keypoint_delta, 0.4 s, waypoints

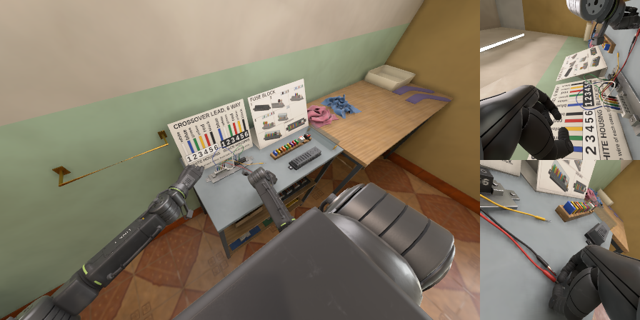R 130 701 428, 0 100 0, 67 0 75, 0, tips 14 31 91, 15 48 92, 6 37 62, -8 34 55, -18 33 50. L -177 527 373, -17 63 76, -66 50 -56, 6, tips 15 -26 90, 15 -53 92, 5 -37 62, -8 -34 56, -18 -33 49. Base. Head -34 50. Camera 699, 0 77 64, 100 0 0

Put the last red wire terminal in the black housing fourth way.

R482500514t500500500i500500500m500500500r500500500l500500500 L500500500497502497503498502t500500500i500500500m500500500r500500500l501500499 B500500500 E501500
